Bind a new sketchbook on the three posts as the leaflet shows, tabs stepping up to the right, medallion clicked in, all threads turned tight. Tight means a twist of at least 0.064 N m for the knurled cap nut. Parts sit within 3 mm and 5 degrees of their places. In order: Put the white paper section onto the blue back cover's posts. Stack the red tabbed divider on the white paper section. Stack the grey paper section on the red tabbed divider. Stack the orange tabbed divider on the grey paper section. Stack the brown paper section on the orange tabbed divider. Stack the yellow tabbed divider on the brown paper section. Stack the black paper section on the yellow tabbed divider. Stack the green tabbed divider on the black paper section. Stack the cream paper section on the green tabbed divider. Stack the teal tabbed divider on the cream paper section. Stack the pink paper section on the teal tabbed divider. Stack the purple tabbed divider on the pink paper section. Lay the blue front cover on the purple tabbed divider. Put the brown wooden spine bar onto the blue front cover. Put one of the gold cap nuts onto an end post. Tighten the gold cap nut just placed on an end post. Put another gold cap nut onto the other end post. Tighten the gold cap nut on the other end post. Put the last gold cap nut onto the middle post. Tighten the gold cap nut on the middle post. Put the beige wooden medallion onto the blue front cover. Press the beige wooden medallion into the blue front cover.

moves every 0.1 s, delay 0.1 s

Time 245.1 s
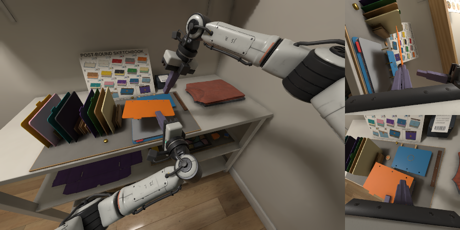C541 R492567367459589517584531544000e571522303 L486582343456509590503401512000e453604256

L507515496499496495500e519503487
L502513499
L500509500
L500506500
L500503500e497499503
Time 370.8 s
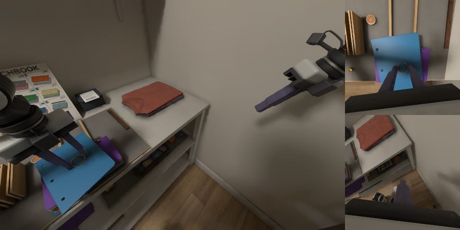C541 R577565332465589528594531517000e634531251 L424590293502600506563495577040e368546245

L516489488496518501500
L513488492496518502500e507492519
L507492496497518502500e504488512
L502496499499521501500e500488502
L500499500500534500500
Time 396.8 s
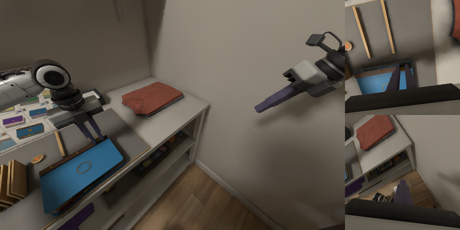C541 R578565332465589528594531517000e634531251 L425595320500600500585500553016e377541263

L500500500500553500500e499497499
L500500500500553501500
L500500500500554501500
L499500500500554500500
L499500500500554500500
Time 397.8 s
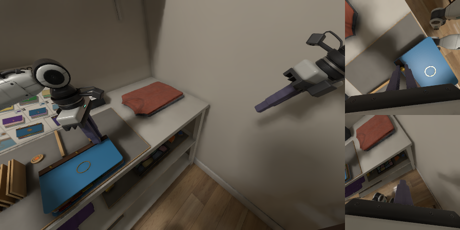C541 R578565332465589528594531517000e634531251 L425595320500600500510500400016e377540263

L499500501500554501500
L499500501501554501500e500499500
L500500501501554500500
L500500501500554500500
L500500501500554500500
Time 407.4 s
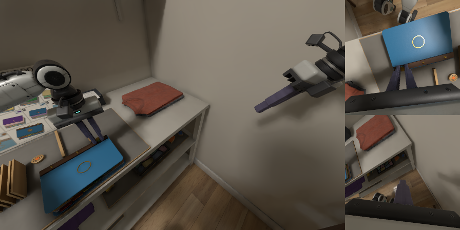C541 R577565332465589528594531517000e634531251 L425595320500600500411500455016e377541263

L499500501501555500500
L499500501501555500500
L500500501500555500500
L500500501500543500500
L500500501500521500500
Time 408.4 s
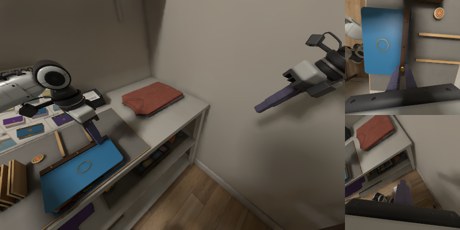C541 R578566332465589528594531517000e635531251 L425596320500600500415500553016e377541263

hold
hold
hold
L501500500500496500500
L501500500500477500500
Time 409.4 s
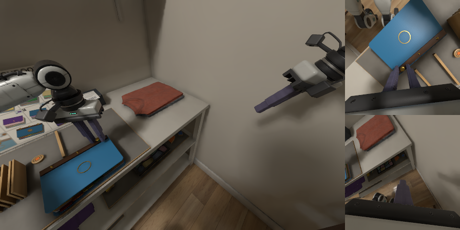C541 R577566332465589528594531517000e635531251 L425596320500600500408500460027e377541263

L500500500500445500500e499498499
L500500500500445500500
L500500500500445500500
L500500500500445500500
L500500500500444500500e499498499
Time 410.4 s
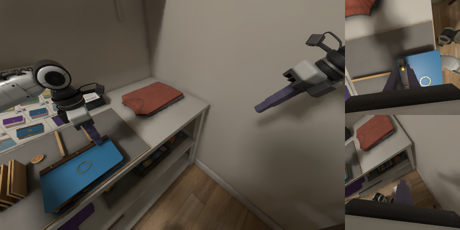C541 R578565332465589528594531517000e634531251 L425595320500600500580500440027e377541263

L500500500499445500500
L500500500499445500500
L500500500500445500500
L500500500500445500500e499498499
L500500500500445500500
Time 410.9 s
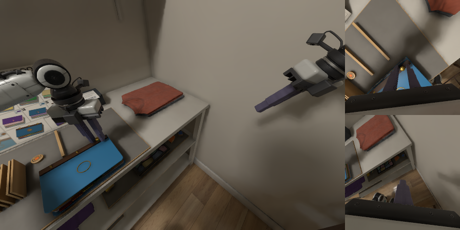C541 R578565332465589528594531517000e634531251 L425595320500600500592500539027e377540263

L500500500500444500500
L500500500500445500500
L500500500500445500500
L500500500500445500500e499498499
L500500500500445499500
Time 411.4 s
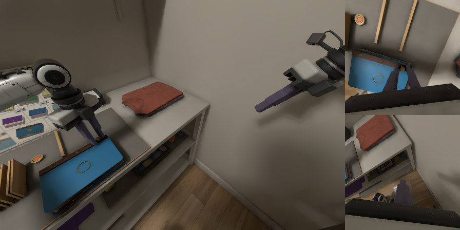C541 R578565332465589528594531517000e634531251 L425595320500600500512500599027e377540263

L500500500500445500500
L500500500500449500500
L500500500500468500500
L500500500500488500500
hold
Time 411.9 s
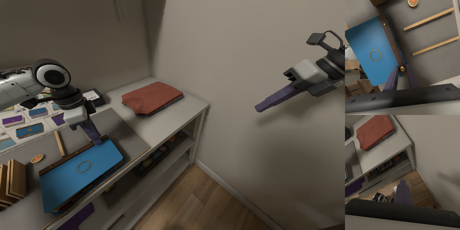C541 R578565332465589528594531517000e634531251 L425595320500600500444500583027e377540263

hold
L500500500501501500473
hold
L500500500500500500500
L500500500
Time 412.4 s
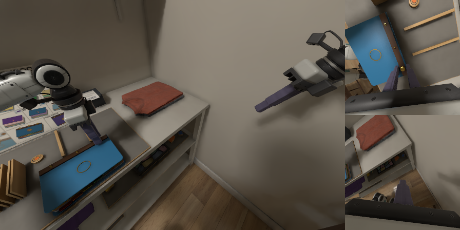C541 R578565332465589528594531517000e634531251 L425595320500600500445500583017e377540263

hold
hold
L500500500500504500500
L500500500500523500500
L500500500500544500500e499497499
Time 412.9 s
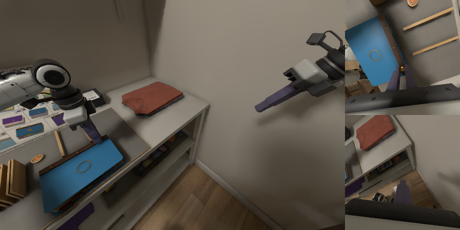C541 R578565332465589528594531517000e634531251 L425595320500600500458500591016e377541263

L500500500500553500500
L500500500500555500500
L500500500500555500500
L500500500500555500500
L500500500500555501500e499498499
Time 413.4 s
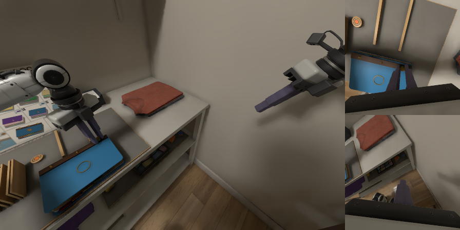C541 R578565332465589528594531517000e634531251 L425595320501600500556500583016e377540263

L500500500500555501500
L500500500500555500500
L500500500500556500500
L500500500500556500500
L500500500500555500500e499497499
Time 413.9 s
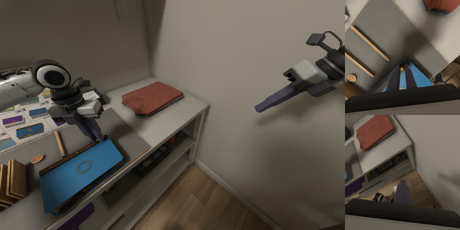C541 R577565332465589528594531517000e634531251 L425595320500600500600500493016e377541263

L500500500500555500500
L500500500500555500500
L500500500500555500500
L500500500501555500500
L500500500501555500500e499497499
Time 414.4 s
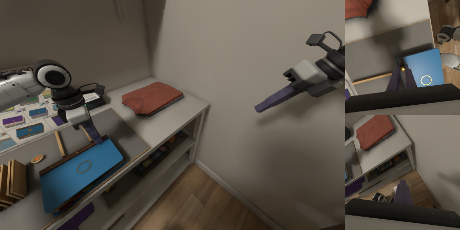C541 R578565332465589528594531517000e634531251 L425595320500600500544500410016e377541263

L500500500500555500500
L500500500500555500500
L500500500501555500500
L500500500501555500500
L500500500500555500500
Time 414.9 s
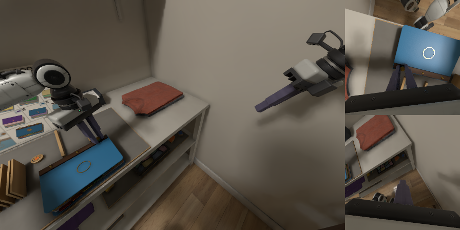C541 R578565332465589528594531517000e634531251 L425595320500600500445500416016e377540263

L500500500500555500500e499497499
L500500500501555500500
L500500500501556500500
L500500500500556500500
L500500500500555500500
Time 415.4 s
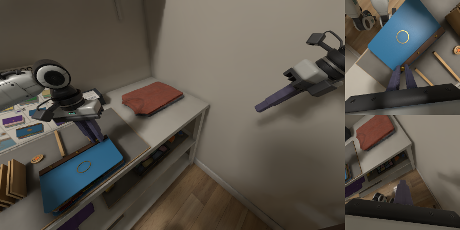C541 R577565332465589528594531517000e634531251 L425595320500600500400500506016e377540263

L500500500500551500500
L500500500500532500500e499497499
L500500500500511500500
hold
hold
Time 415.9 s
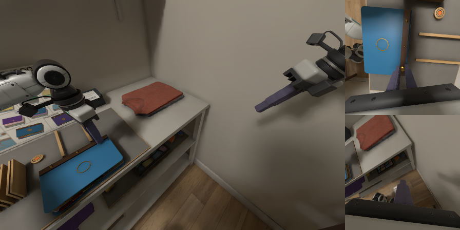C541 R578565332465589528594531517000e634531251 L425595320500600500415500552016e377540263

L500500500500500500511
hold
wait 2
L500500500500487500500
L500500500500465500500
L500500500500450500500
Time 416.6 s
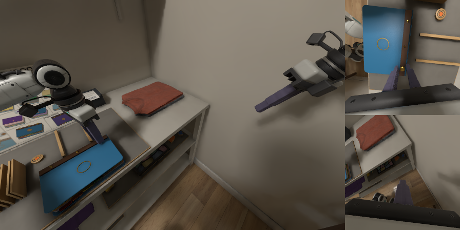C541 R578565332465589528594531517000e634531251 L425595320500600500408500539027e377540263

L500500500500446500500
L500500500500445500500e499498499
L500500500500445500500
L500500500500445500500
L500500500500445500500
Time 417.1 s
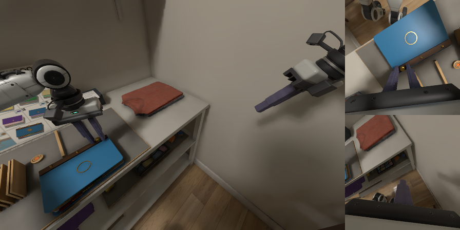C541 R578565332465589528594531517000e634531251 L425595320500600500419500442027e377540263

L500500500500445500500
L500500500500445500500e499498499
L500500500500445500500
L500500500500445500500
L500500500500445500500
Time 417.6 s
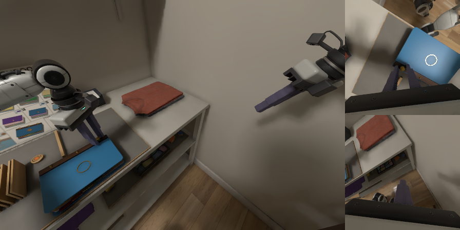C541 R578565332465589528594531517000e634531251 L425595320500600500510500400027e377540263

L500500500500445500500e499498499
L500500500500445499500
L500500500500445499500
L500500500499445500500
L500500500499445500500
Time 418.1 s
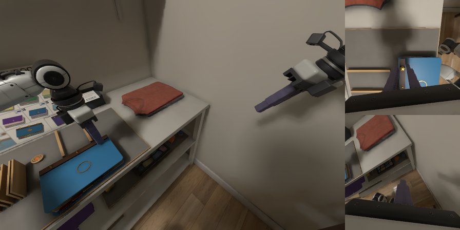C541 R577565332465589528594531517000e634531251 L425595320500600500591500458027e377540263

L500500500500445500500e499498499
L500500500500445500500
L500500500500445500500
L500500500500445500500
L500500500500444500500
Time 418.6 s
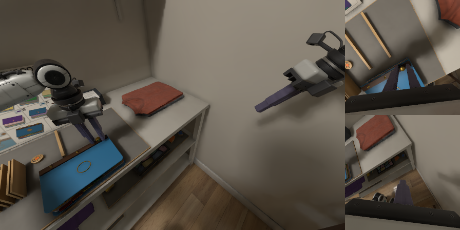C541 R578565332465589528594531517000e634531251 L425595320500600500582500558027e377540263

L500500500500444499500e500498500
L500500500500445499500
L500500500500445500500
L500500500500445500500
L500500500500445500500e499498499
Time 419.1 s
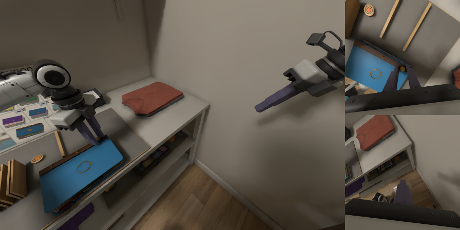C541 R577565332465589528594531517000e634531251 L425595320500600500491500600027e377541263

L500500500500458500500
L500500500500480500500
L500500500500495500500
hold
hold
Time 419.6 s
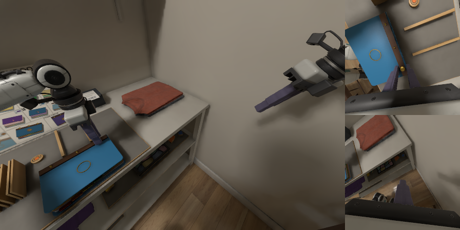C541 R578565332465589528594531517000e634531251 L425595320500600500445500583027e377540263

L500500500500500500473
hold
hold
hold
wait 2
L500500500500513500500
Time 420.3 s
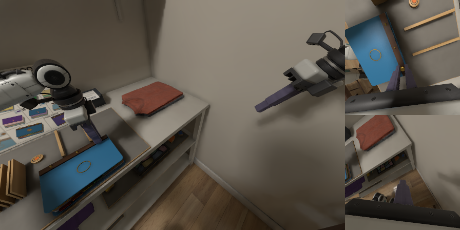C541 R577565332465589528594531517000e634531251 L425595320500600500445500583016e377540263

L500500500500535500500
L500500500500550500500
L500500500500554500500
L500500500500555500500e499497499
L500500500500555500500
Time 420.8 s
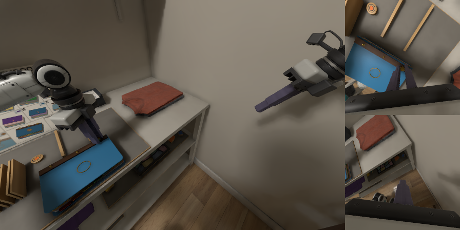C541 R577565332465589528594531517000e634531251 L425595320500600500528500596016e377540263

L500500500500555500500
L500500500500555500500
L500500499500555500500
L500500499500555500500
L500500499500555500500e499497499
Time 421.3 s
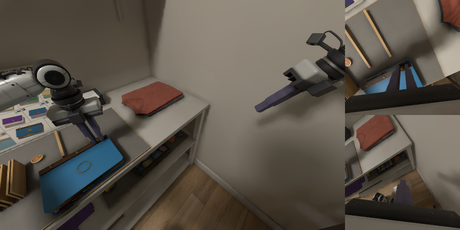C541 R577565332465589528594531517000e634531251 L425595320500600500597500525016e377541263

L500500499500555500500
L500500499500555500500
L500500499500556500500
L500500499500556500500
L500500499500555500500e500498500
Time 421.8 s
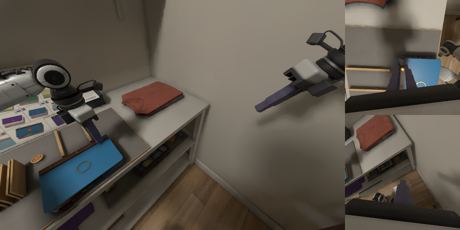C541 R578565332465589528594531517000e634531251 L425595320500600500570500428016e377540263

L500500499500555500500
L500500500500555500500
L499500500500555500500
L499500500500555500500
L499500500500555500500e499497499
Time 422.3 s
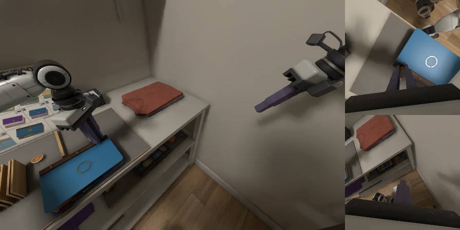C541 R577565332465589528594531517000e634531251 L425596320500600500473500404016e377541263

L500500500500555500500
L500500500501555500500
L500500500501555500500
L500500500500555500500
L500500500500555500500e499498499
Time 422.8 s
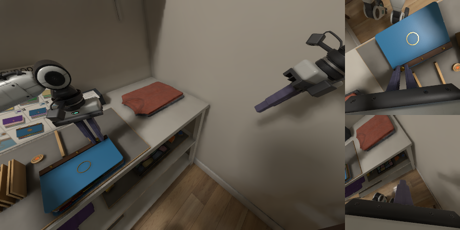C541 R578565332465589528594531517000e634531251 L425596320500600500403500475016e377541263

L500500500500555500500
L500500500500556500500
L500500500500543500500
L500500500500520500500
L500500500500505500500
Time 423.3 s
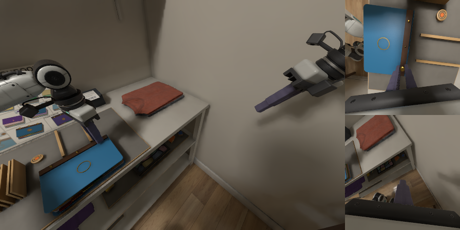C541 R578565332465589528594531517000e634531251 L425595320500600500415500552016e377540263

hold
hold
L500500500500500500511
hold
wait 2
L500500500500487500500
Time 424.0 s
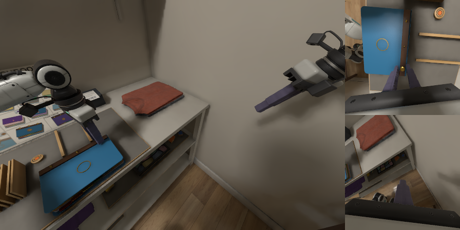C541 R577565332465589528594531517000e634531251 L425595320500600500415500553027e377540263

L500500500500465500500
L500500500500450500500e499497499
L500500500500446500500
L500500500500445500500
L500500500500445500500
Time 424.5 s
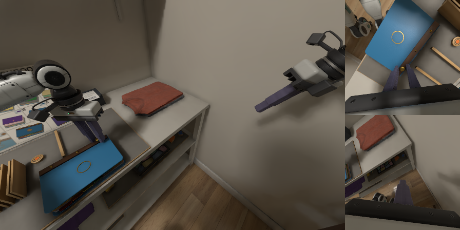C541 R577565332465589528594531517000e634531251 L425595320500600500402500480027e377540263

L500500500500445500500
L500500500500445500500e499498499
L500500500500445500500
L500500500500445500500
L501500500500445500500
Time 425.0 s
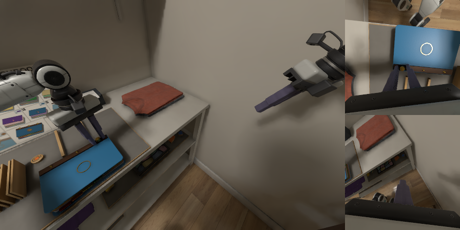C541 R578565332465589528594531517000e634531251 L425595320500600500468500405027e377540263

L500500500500445500500
L500500500500445500500e499497499
L500500500500445500500
L500500500500445500500
L500500500499445499500
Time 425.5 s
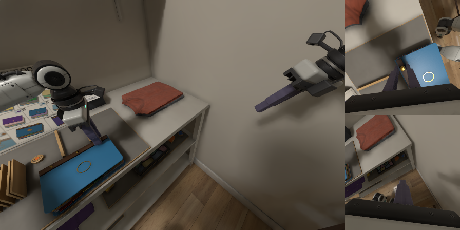C541 R577565332465589528594531517000e634531251 L425595320500600500566501425027e377540263

L500500500500445499500
L500500500500445500500e499498499
L500500500500445500500
L500500500500444500500
L500500500499444500500
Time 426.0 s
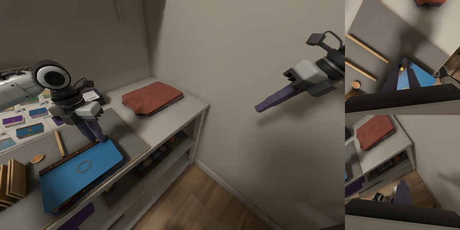C541 R578565332465589528594531517000e634531251 L425595320500600500598500520027e377540263

L500500500500445499500
L500500500500445499500e500498500
L500500500500445500500
L500500500500445500500
L500500500500445500500
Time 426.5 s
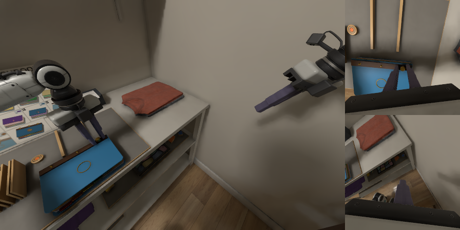C541 R578565332465589528594531517000e634531251 L425595320500600500532500595027e377541263

L500500500500445500500e499498499
L500500500500445500500
L500500500500457500500
L500500500500480500500
L500500500500495500500
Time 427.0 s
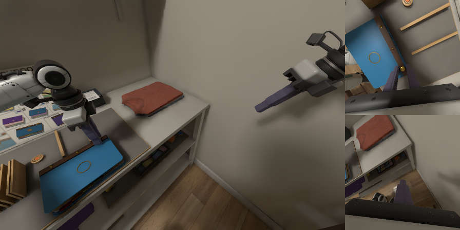C541 R578565332465589528594531517000e634531251 L425596320500600500446500584027e377540263

hold
hold
L500500500500501500473
hold
hold
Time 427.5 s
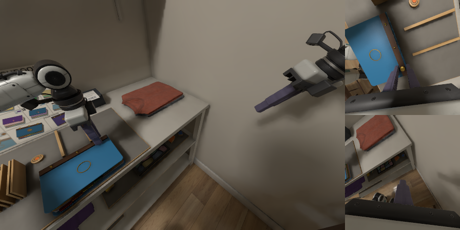C541 R578565332465589528594531517000e634531251 L425595320500600500445500583024e377540263

hold
hold
hold
L500500500500511500500
L500500500500532500500
L500500500500547500500
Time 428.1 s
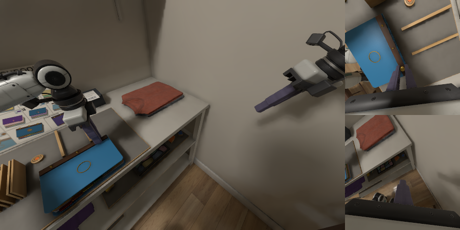C541 R578565332465589528594531517000e634531251 L425595320500600500465500594016e377541263

L500500500500551500500e499498499
L500500500500551500500
L500500500500551500500
L500500500500551500500
L500500500500551500500
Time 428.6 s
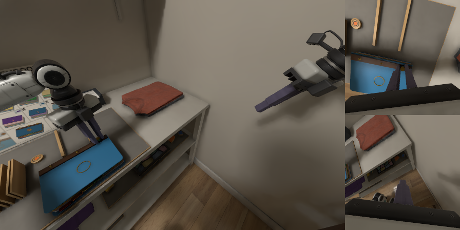C541 R578565332465589528594531517000e634531251 L425595320500600500557500582016e377540263

L500500500500551500500e500499500
L500500500500551500500
L500500500500551500500
L500500500500551500500e499498499
L500500500500552500500
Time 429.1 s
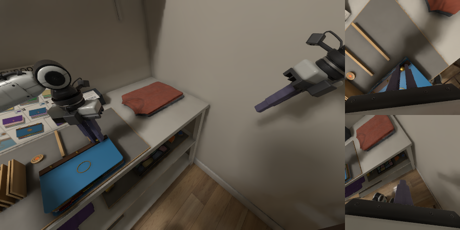C541 R577565332465589528594531517000e634531251 L425595320500600500600500500016e377540263

L500500500500552500500
L500500500500551500500
L500500500500551500500
L500500500500551500500e499498499
L500500500500551500500
